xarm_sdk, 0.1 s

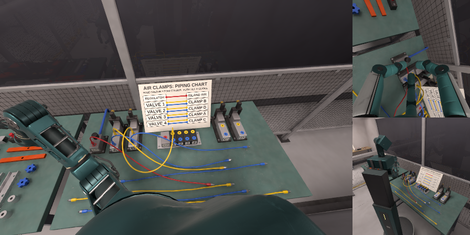R 629 178 280, 61 -14 -78, 16 -94 30, 25, tips 0 -21 153, 18 10 152, -18 11 152. Base. Head -34 51. Camera 94 -42 760, 52 -35 -78, -56 -83 0
arm.set_servo_cartesian([629.1, 178.1, 279.8, 159.1, -33.2, 21.6])
arm.set_gripper_position(144)
arm.move_thumb(0.0, -20.7, 152.7)
arm.move_index(17.8, 10.3, 152.3)
arm.move_middle(-18.4, 10.6, 152.2)
base.move(0.0, 0.0, 0.0)
head.move(-34.0, 50.9)

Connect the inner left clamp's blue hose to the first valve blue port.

arm.set_servo_cartesian([627.8, 177.1, 274.1, 154.9, -34.2, 27.5])
arm.set_gripper_position(146)
arm.move_index(18.0, 10.6, 152.5)
arm.move_middle(-18.0, 11.0, 152.3)
